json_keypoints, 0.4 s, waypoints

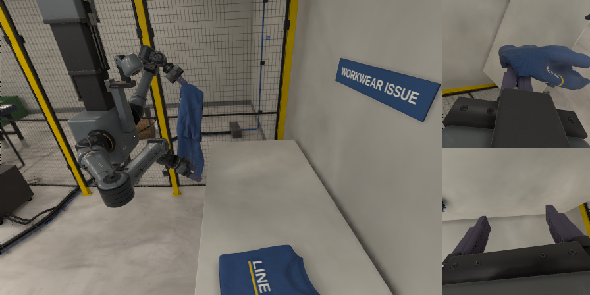R 468 -139 1047, 66 25 -71, -35 94 0, 94. L 419 173 1428, 69 -22 -69, -72 -28 -63, 6. Base. Camera 644 -1037 1713, -4 87 -49, 100 2 -5
{"right": {"points": [388.7, -168.7, 1132.5, 487.8, -192.2, 1047.1, 447.8, -85.4, 1047.4]}, "left": {"points": [336.0, 199.6, 1510.8, 409.5, 169.0, 1420.0, 428.5, 176.5, 1436.8]}, "base": [0.0, 0.0, 0.000]}

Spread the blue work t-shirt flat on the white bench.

{"right": {"points": [388.7, -168.6, 1132.3, 487.8, -192.2, 1047.1, 447.8, -85.4, 1047.3]}, "left": {"points": [313.8, 190.9, 1389.4, 386.3, 159.7, 1298.4, 402.5, 165.7, 1311.8]}}
